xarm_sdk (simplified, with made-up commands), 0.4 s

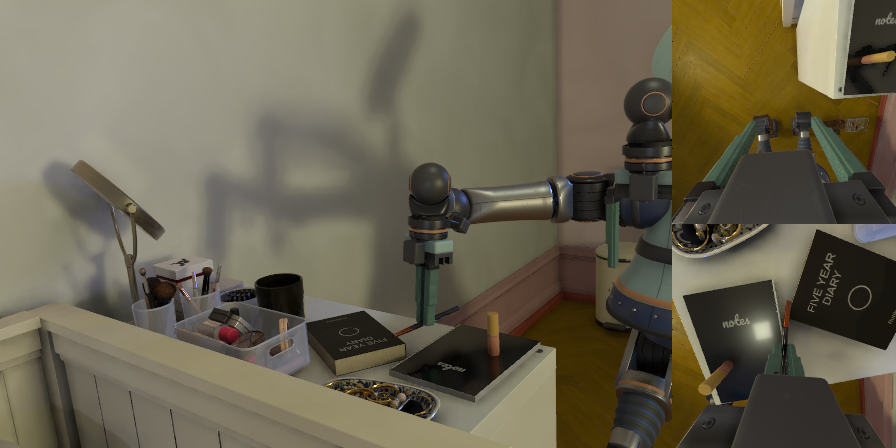R 517 -348 64, 11 -4 -99, -29 -96 0, 7. L 410 -33 168, 0 0 -100, 0 -100 0, 80. Camera 1313 174 440, -73 -65 -21, -65 76 -9
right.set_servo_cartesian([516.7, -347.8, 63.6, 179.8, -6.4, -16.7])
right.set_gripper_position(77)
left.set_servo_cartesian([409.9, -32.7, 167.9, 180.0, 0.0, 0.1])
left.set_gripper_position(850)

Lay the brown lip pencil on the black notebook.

right.set_servo_cartesian([525.5, -301.6, 37.5, 180.2, -6.1, -11.7])
right.set_gripper_position(53)
left.set_servo_cartesian([409.7, -32.7, 168.2, 179.9, 0.0, 0.1])
